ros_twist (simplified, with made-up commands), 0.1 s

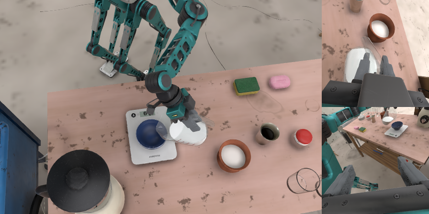R 357 -88 358, -9 89 -45, 99 5 -9, 94. L 460 698 192, -9 69 -72, 90 37 23, 26. Camera 837 778 1065, -37 -21 -90, -58 82 4

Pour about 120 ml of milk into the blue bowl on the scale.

right_twist: {linear: {x: 0.000, y: 0.000, z: 0.000}, angular: {x: 0.00, y: 0.00, z: 0.00}}
right_gripper: {position: 0.094}
left_twist: {linear: {x: 0.018, y: -0.032, z: -0.001}, angular: {x: 0.25, y: 0.17, z: 0.01}}
left_gripper: {position: 0.000}
